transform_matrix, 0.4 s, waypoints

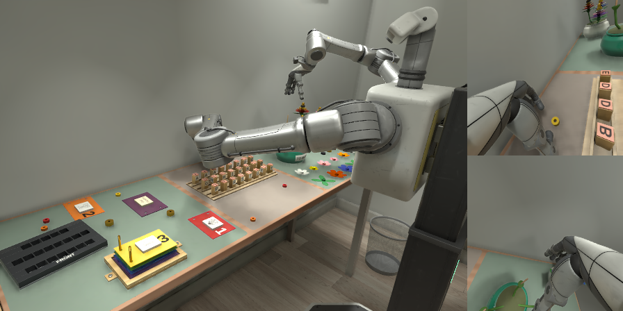R 602 -306 317, 0 0 -100, 87 -49 0, 104, tips 9 -10 133, 25 112 135, 7 113 135, -11 113 131. L 763 54 30, -17 -17 -97, -70 72 -1, 29, tips 15 -20 122, 17 -82 123, 7 -47 80, -11 -43 71. Base. Camera -181 966 569, 62 -69 -36, -73 -68 5
right matrix: 0.486 0.874 0.005 0.602 0.874 -0.486 0.001 -0.306 0.003 0.004 -1.000 0.317; gripper: 0.104; thumb: 0.009 -0.010 0.133; index: 0.025 0.112 0.135; middle: 0.007 0.113 0.135; ring: -0.011 0.113 0.131
left matrix: -0.697 -0.697 -0.170 0.763 -0.675 0.717 -0.173 0.054 0.242 -0.005 -0.970 0.030; gripper: 0.029; thumb: 0.015 -0.020 0.122; index: 0.017 -0.082 0.123; middle: 0.007 -0.047 0.080; ring: -0.011 -0.043 0.071
base: 0.000 0.000 0.000

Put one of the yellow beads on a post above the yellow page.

right matrix: 0.481 0.877 0.005 0.602 0.877 -0.481 0.004 -0.306 0.005 0.002 -1.000 0.317
left matrix: -0.693 -0.700 -0.170 0.756 -0.680 0.714 -0.170 0.048 0.241 -0.002 -0.971 0.022; gripper: 0.019; thumb: 0.016 -0.028 0.122; index: 0.018 -0.074 0.123
base: 0.000 -0.001 0.000
